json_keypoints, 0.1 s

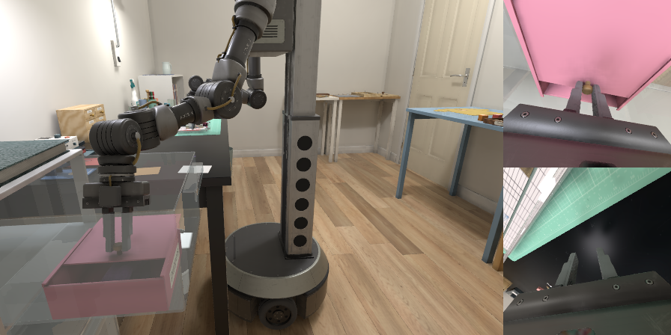R 388 -224 823, 24 0 -97, -94 26 -24, 36. L 395 722 759, 0 37 -93, -100 -1 0, 19. Base. Camera 165 1217 1074, -6 -95 -32, -100 6 -1
{"right": {"points": [359.0, -224.0, 939.3, 414.5, -231.1, 829.5, 362.2, -216.5, 816.4]}, "left": {"points": [394.9, 678.1, 870.7, 375.3, 721.7, 758.9, 414.0, 722.2, 759.1]}, "base": [0.0, 0.0, 0.000]}

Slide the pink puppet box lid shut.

{"right": {"points": [359.1, -223.5, 939.5, 414.5, -230.8, 829.7, 362.2, -216.2, 816.5]}, "left": {"points": [394.1, 711.5, 871.0, 378.1, 756.2, 759.7, 409.4, 756.7, 759.8]}, "base": [0.1, 0.0, 0.000]}
